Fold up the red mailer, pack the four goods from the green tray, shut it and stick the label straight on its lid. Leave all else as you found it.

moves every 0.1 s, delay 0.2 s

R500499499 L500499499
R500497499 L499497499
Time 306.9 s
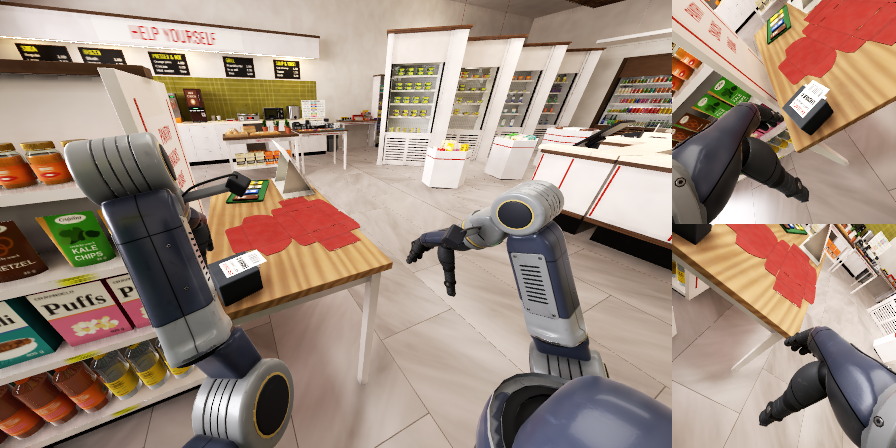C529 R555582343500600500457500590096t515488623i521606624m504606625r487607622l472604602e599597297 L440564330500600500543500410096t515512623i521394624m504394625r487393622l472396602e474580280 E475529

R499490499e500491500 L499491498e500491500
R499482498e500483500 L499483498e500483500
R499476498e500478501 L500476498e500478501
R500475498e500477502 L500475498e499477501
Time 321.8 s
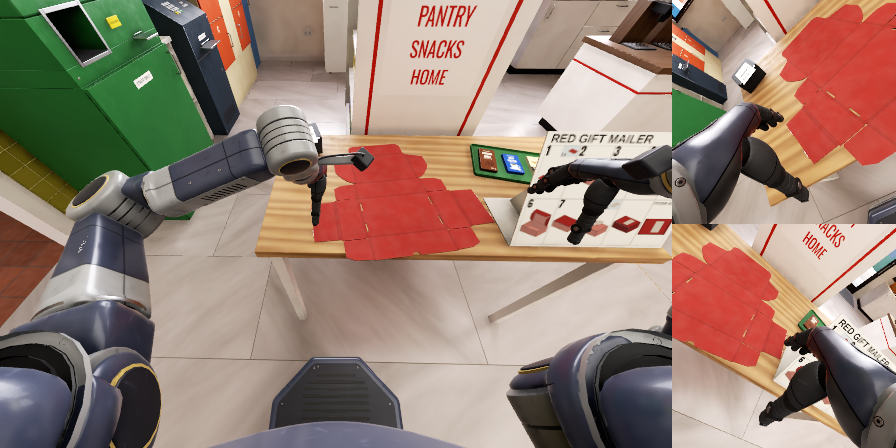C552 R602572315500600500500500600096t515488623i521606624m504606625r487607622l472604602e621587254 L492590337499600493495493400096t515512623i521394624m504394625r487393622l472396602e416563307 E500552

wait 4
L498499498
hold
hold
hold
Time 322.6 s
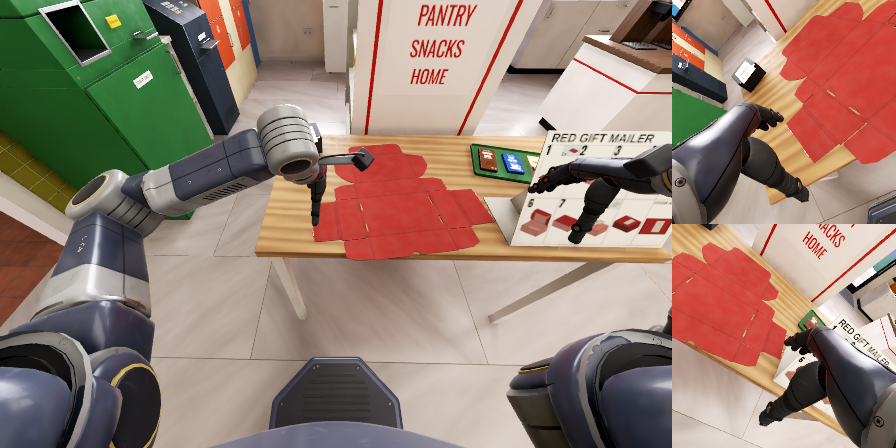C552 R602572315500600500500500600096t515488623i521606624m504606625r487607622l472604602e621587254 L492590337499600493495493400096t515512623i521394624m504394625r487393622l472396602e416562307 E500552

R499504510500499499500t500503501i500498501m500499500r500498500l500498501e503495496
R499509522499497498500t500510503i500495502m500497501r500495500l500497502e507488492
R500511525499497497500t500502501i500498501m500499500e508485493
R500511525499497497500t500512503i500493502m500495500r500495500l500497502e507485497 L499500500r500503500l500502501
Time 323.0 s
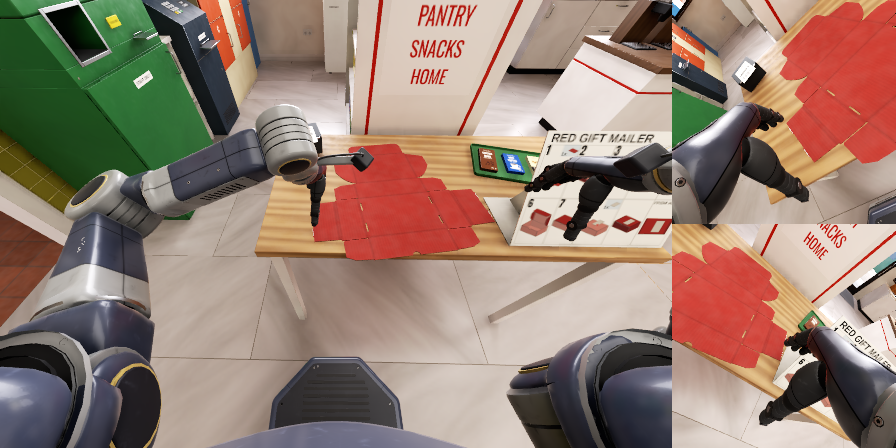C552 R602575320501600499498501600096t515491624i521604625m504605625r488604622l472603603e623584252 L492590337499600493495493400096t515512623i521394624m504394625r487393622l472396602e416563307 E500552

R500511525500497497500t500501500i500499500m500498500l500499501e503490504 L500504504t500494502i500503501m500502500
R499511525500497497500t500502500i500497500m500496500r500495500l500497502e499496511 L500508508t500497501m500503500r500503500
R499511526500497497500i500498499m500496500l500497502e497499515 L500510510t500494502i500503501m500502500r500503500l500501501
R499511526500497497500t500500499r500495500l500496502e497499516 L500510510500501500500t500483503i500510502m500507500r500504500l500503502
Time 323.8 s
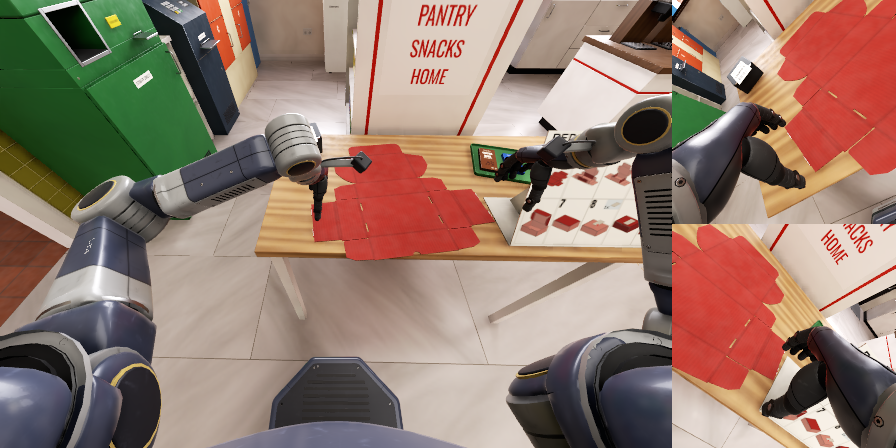C552 R603584341510599496488505599083t515498625i521595625m504597625r488594622l472596607e623579259 L492596343499600493494493400083t515500626i521403626m504399625r488400622l472401605e416565306 E500552

R500514525500497498500t500505500m500495500r500497500 L500509510t500487501i500507501m500505501
R500516527500498498500t500503500i500499500m500499500l500498501 L500509510500501500500t500498499i500503499m500505500r500505500l500503501
R501520528500499498500t500510500i500494500m500497500e493500516 L500510510i500501499
R501522529t500501500i500499500e493500515 L501510510t500505499i500499499m500504500r500505500l499500500
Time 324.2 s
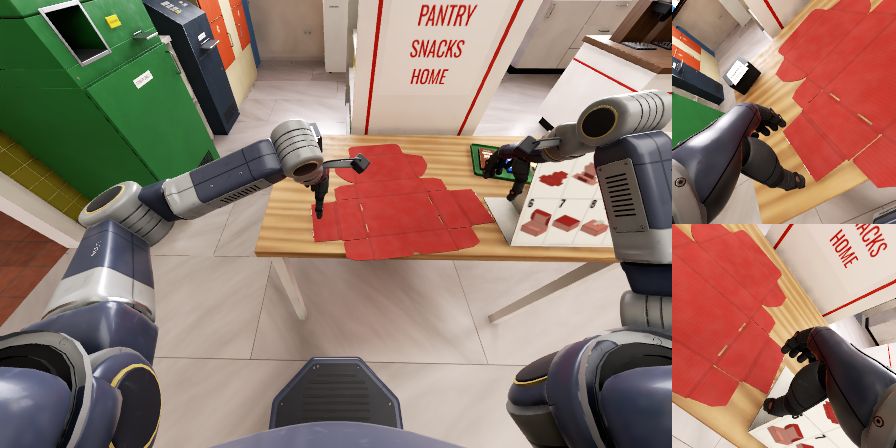C552 R603592355514599495484507598071t515504624i521589625m504591625r488589622l472590609e620579268 L493601349500600492493492401071t515493626i521408627m504405626r488406622l473409608e417568306 E500552

R502525530501499499500t500507500i500496500m500497500 L500511510t500499500i500504500m500505500
R502528530t500497500i500502500m500499500 L500512512t500494500i500504500m500502500r500503500l499499500
R502530531i500502500 L498516517t500499500i500502500m500503500
R502530532 L497520523t500496500i500503500m500502500e503506500
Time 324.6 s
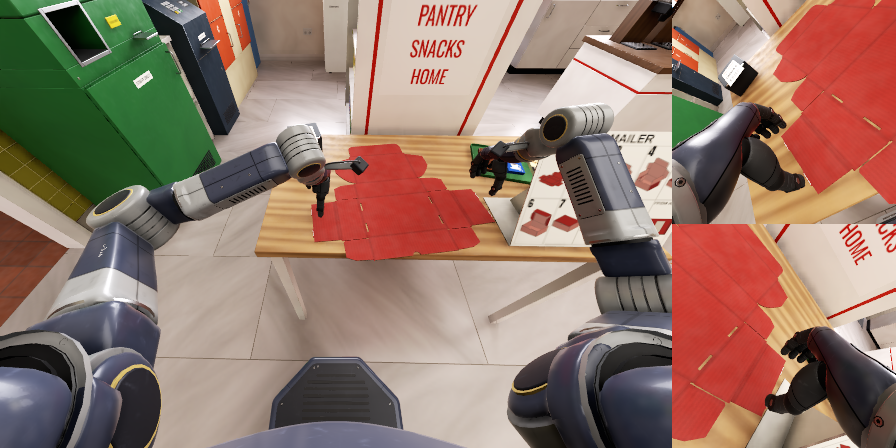C552 R604603368515599495482507598063t515509625i521586625m504588625r488589622l472590609e616580275 L493607354499600492493492401070t515495625i521410626m504410625r488411622l473411609e418571306 E500552

R502530532 L496525528t501484499i500510500m500507499l500499500e504506500
R502528529 L495525528t500497500i500502500m500501500
R501517517 L496516517t500504500i500498500
R500505505 Lt499510500
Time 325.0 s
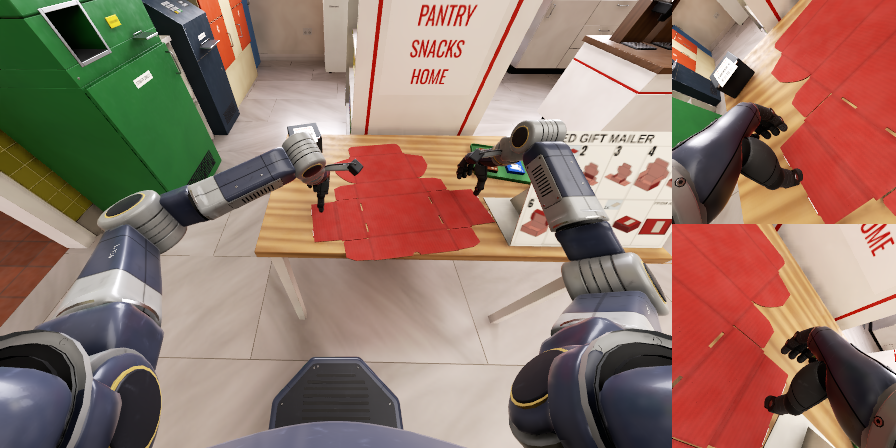C552 R606617382515599495482508598067t515506625i521588625m504588625r488589622l472590609e609581284 L492617366499600492493492401054t516485625i521417626m504414625r488411622l472410609e420574306 E500552

hold
hold
hold
L499500500
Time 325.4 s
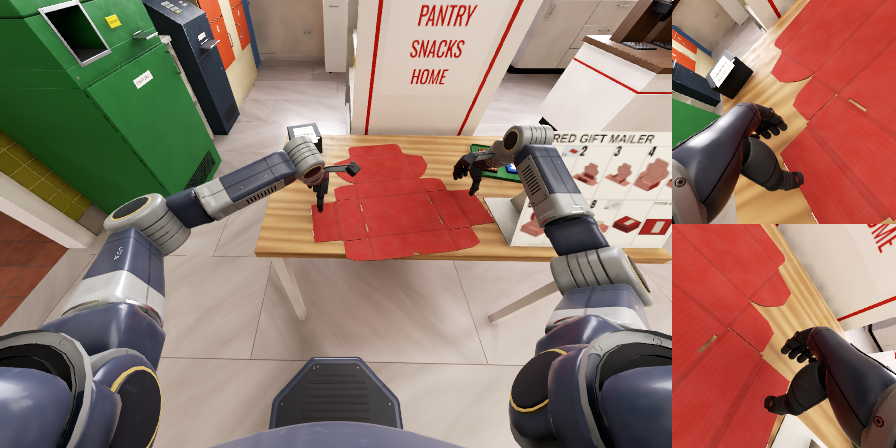C552 R606618384515599496483507598067t515506625i521588625m504588625r488589622l472590609e608582285 L492619367499600493493493401067t515494625i521412626m504412626r488411622l472410609e421574306 E500552

R498499499 L500500500
R498498498 L500500500
hold
hold
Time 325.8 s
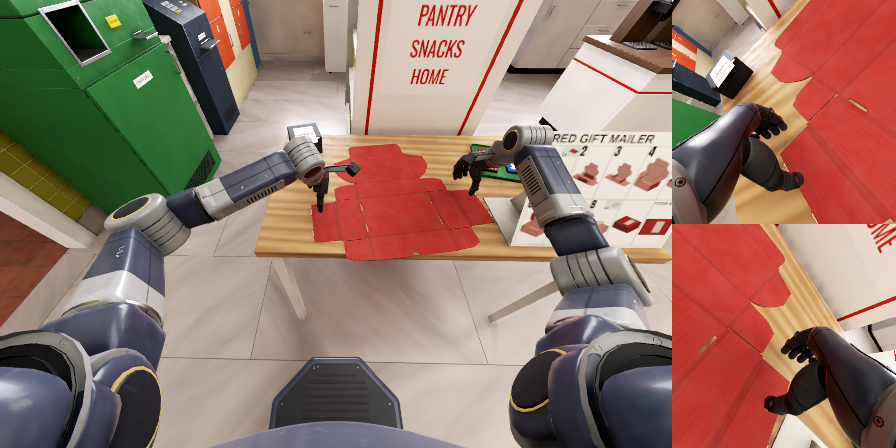C552 R606618384515599496483507598067t515506625i521588625m504588625r488589622l472590609e608582285 L492619367500600493493493401067t515495625i521412626m504412626r488411622l472410609e421574306 E500552

hold
R499513500 L499513499
R499525500 L499526499
R499522499 L499523499
R499512499 L499512499
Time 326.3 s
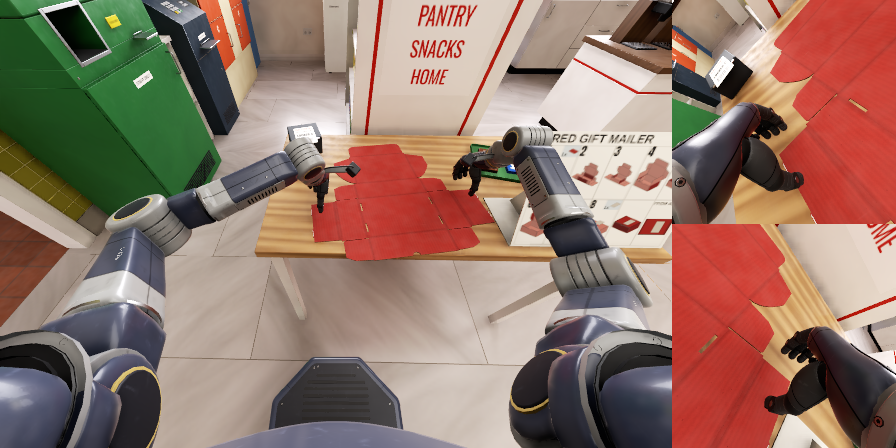C552 R605623384515599496483507598067t515506625i521588625m504588625r488589622l472590609e607584285 L492623367499600493493493401067t515495625i521412626m504412626r488411622l472411609e421578305 E500552

R499507498 L499507499
R499505498 L499507498
R500506499 Li500499500
L499507499
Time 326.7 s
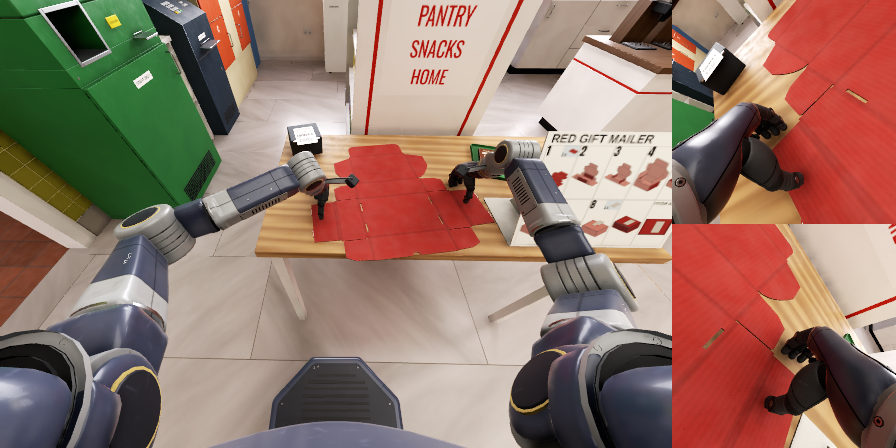C552 R605628384515599497483506598067t515506625i521589625m504588625r488589622l472590609e607586284 L492628368500600494493494400067t515495625i521412626m504412625r488411622l472411609e421580305 E500552

hold
Lm500499501
R499505498i501500501 L500506498m500498501
R497503495 L499504494e498498500
R493501490 L497501489i500498500e494499498
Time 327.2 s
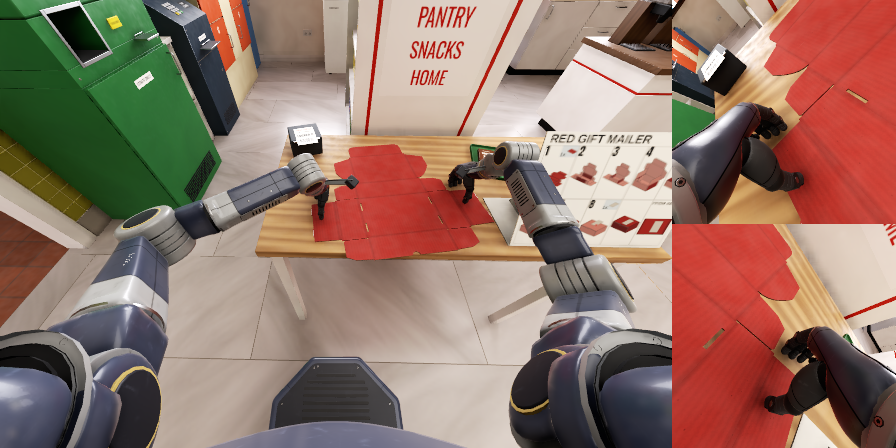C552 R605628385515599498483505598067t515506625i520588625m504588625r488589622l472590609e607587285 L492628369500600495493495400067t515495625i521413625m504413625r488411622l472411609e421580305 E500552

R488500487i502499500e505502493 L490501486497501500500e488500495
R486499484498501500500 L483501485498502500500i500501500
R483499482498502500500 L477501485498503500500i500501500m499503500
R481499481499502500500i501498500 L475501486498503500500m499503500
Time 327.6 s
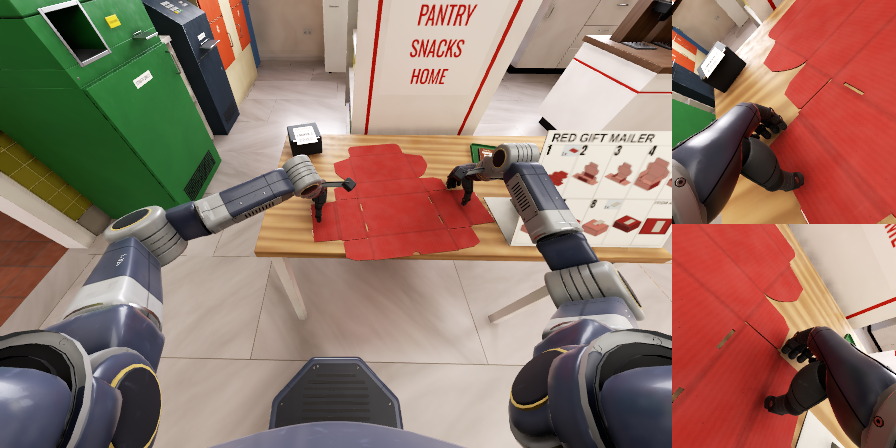C552 R601627380515599497483506598068t515506625i521589625m504588625r488589622l472590609e609588280 L488627363500600494491494401070t515495625i521410625m505409626r488411622l472411609e416579302 E500552

R480499481499502500500 L474501486499503500500i500501500
R481499481499502500500 L475501486499503500500i500501500
R481499482499502500500 L477501486499503500500e480500484
R482500482499502500500i500499500 L478501485499503501500
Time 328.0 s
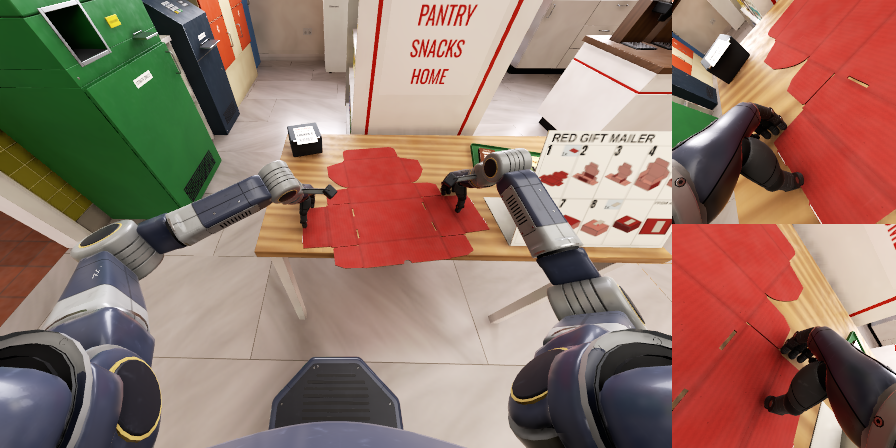C552 R593627372515599496487506599067t515506625i522588625m504588625r488589622l472590609e609592275 L478627358500600494487494401068t515495625i521412625m504412625r488411622l472411609e406582295 E500552

R482500482500502500500 L479501485499503501500
R483500482500502500500 L480501485499503500500
R484500482i500499500e500504493 L481501485499503500500
R485500482499501500500 L481501484499502500500
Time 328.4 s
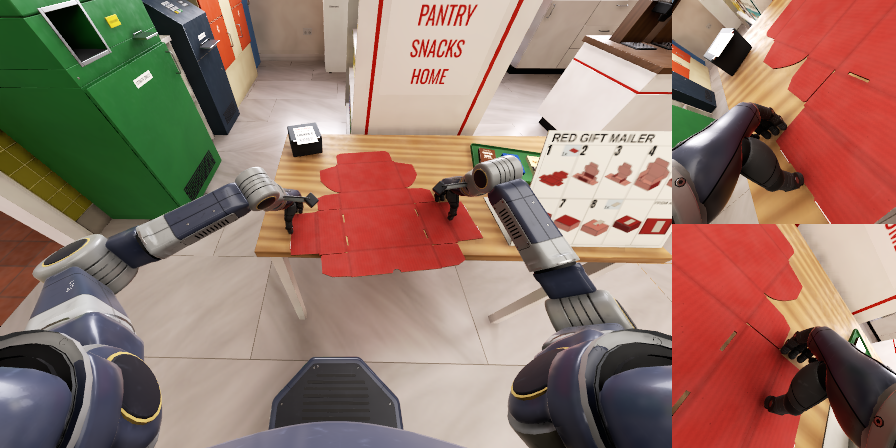C552 R586627364515599495490506599067t515506625i521588625m504588625r488589622l472590609e609596271 L469627352499600494482494402068t515495625i521412625m504412625r488411622l472411609e398582287 E500552

R487500482499502500500 L481501484499502500500m500501500
R487500482499502500500 L483501486499503500500
R487500482499502500500 L489501491
R488500482500502500500
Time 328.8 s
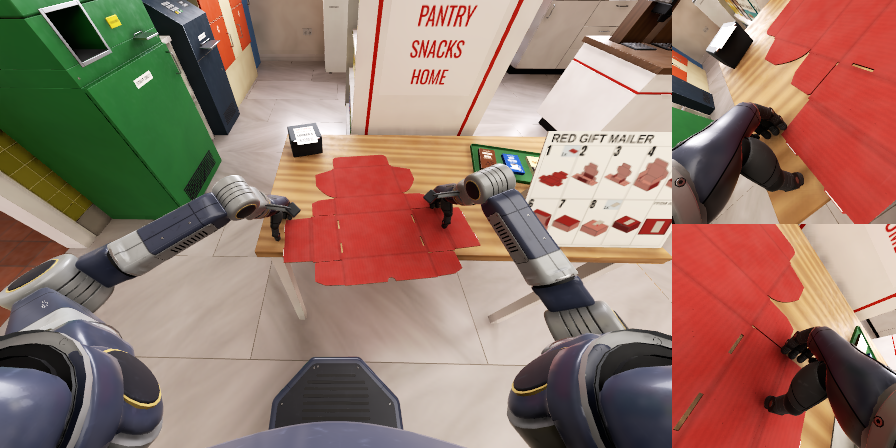C552 R580627357514599495493507600067t515506625i521588625m504588625r488589622l472590609e609599268 L461627346499600494478494403068t515495625i521412625m504412625r488411622l472411609e392583278 E500552

R488501482500502500500
R488500482499502500500
R487500482
R488500483499501500500e499503495
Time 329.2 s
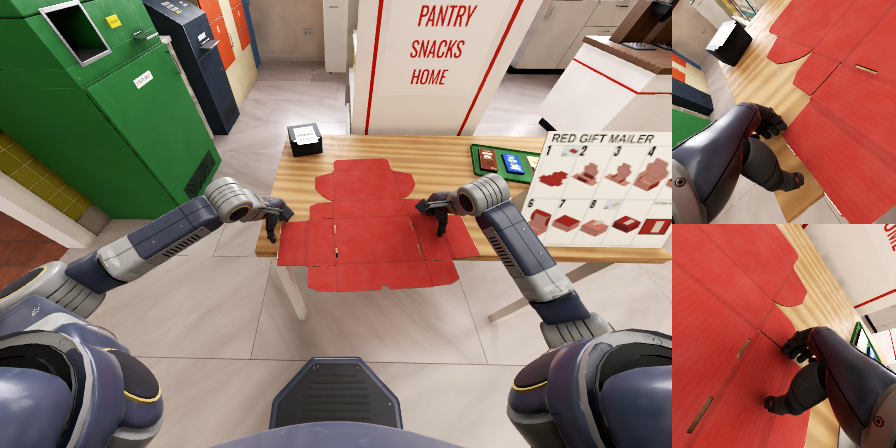C552 R575627349514599494496506600067t515506625i521589625m504588625r488589622l472590609e607603264 L460627346499600493478493403068t515495625i521412625m504412625r488411622l472411609e391583277 E500552

R493500489e500501497
hold
hold
R500500499500500500500
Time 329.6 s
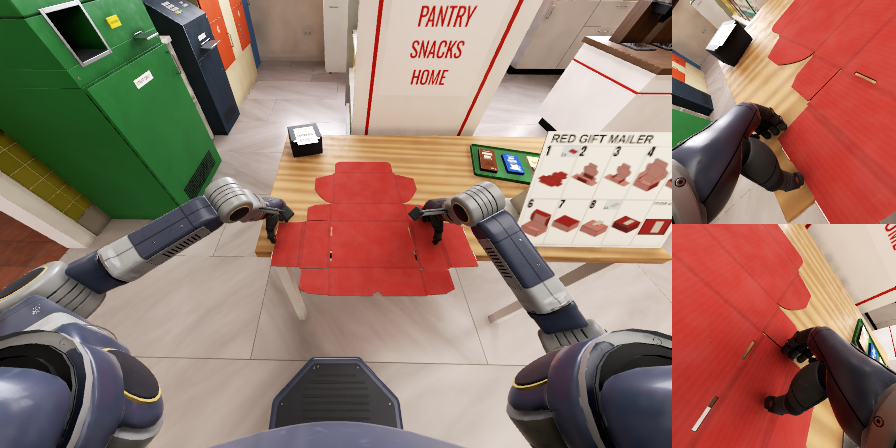C552 R572627345514599494497507600067t515506625i521589625m504588625r488589622l472590609e607604262 L460628346499600493478493403068t515495625i521412625m504412625r488411622l472411609e391583277 E500552

Ri500498501 Lm500500501
hold
hold
Ri500498500 Le506515498
R500501500 Le514532494
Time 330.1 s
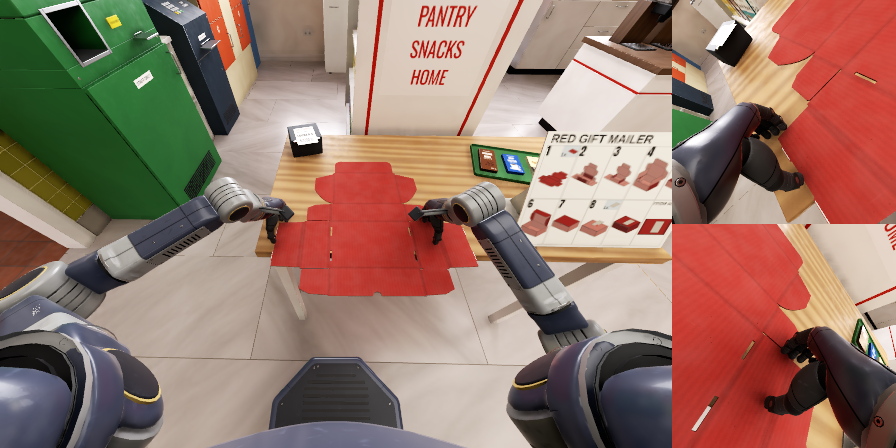C552 R572627345514599494497506600067t515506625i521589626m504588625r488589622l472590609e607604262 L461627346499600493478493403068t515495625i521412625m504412625r488411622l472411609e391583277 E500552

Le520538492
L500501499e523537492
Le526535493
Lm500499500e528533493
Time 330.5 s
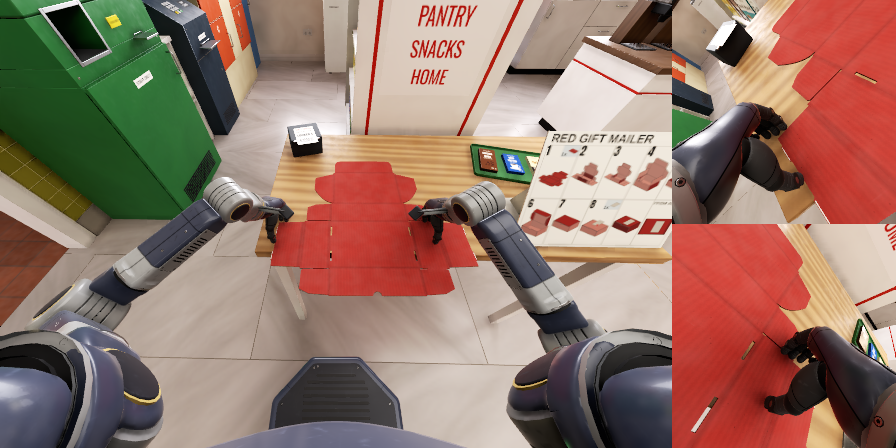C552 R572627345514599494497506600067t515506625i521588626m504588625r488589622l472590609e607604262 L460627346499600493478493403068t515495625i521412625m504412626r488411622l472411609e399598274 E500552

Le529530493
Ri500499499 Le530527494
Le530523495
Le530520496
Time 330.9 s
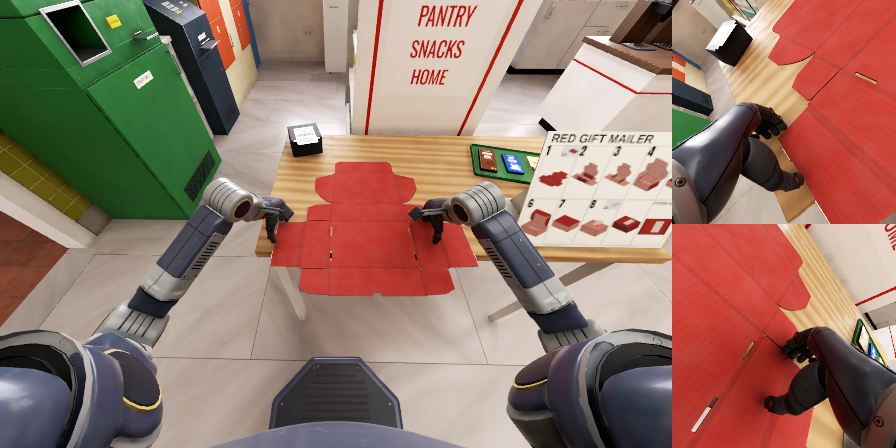C552 R572627345514599494497506600067t515506625i521588625m504588625r488589622l472590609e607604262 L460627346499600493478493403068t515495625i521412625m504412625r488411622l472411609e411611270 E500552

Ri500499500 Le530517496
Le522512497
hold
Ri500499501 Lm500499500
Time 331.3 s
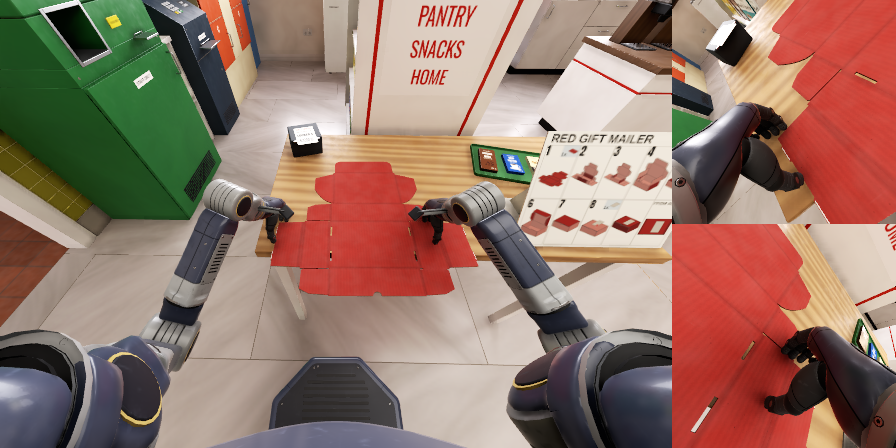C552 R572627345514599494497506600067t515506625i521588625m504588625r488589622l472590609e607604262 L460627346499600493478493403068t515495625i521412625m504412625r488411622l472411609e422618268 E500552

R500500499
hold
R500500499 L500500499t500502500i500498500m500496500r500498500l500497499
R499488500 L500488498500501500500i500497500m500495500r500497500
R498472501499498500500t500499500m500501500l500501500 L500471497501502500500i500497500r500498500
R492471501500493501500i500501500 L502469487503506498500t500503500i500497500r500497500l500497499
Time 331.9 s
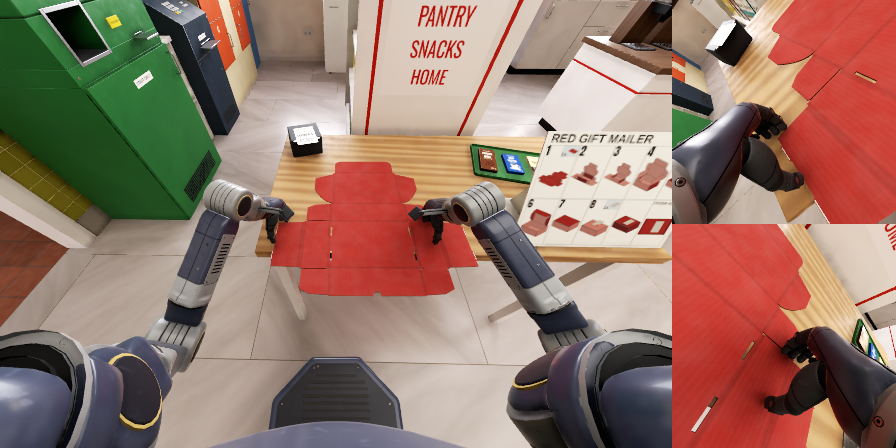C552 R572626345514599494497507600067t515506625i521588626m504588625r488589622l472590609e607603263 L460627346499600493478493403070t515496625i521411625m504410625r488410622l472409609e422618270 E500552

R485483500500488501500t500498500i500502500r500501500 L504480474505511496500
R481493499499484501500m500501500e503493507 L505490465507514496500t500503500i500497500m500499500r500497500l500497499
R480498499499482502500t500498500i500502500m500501500r500502500l500502499e502495505 L505494462508516495500t500503500m500498500r500498500
R480499499500482503500m500501500e500498504 L505495462508517495500t500503500i500497500m500497500r500497500l500498499
